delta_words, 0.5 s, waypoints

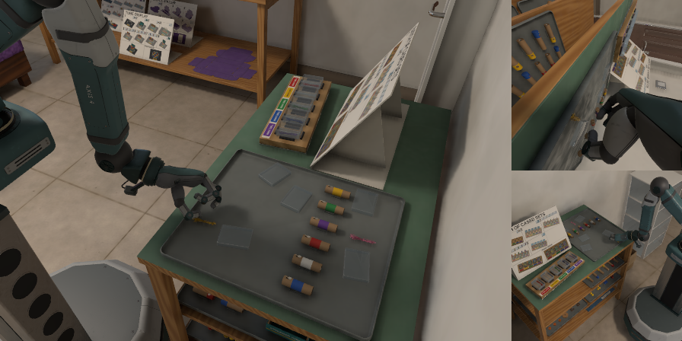R -103 652 567, 55 51 -66, 77 0 64, 14, tips 18 27 107, 18 67 108, 6 43 74. Base. Camera 694, 0 68 73, 100 0 0

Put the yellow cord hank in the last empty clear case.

R left 1 down 31 near 1 tipaway 0 open 1t500501500i500500500m500500500 B500500500
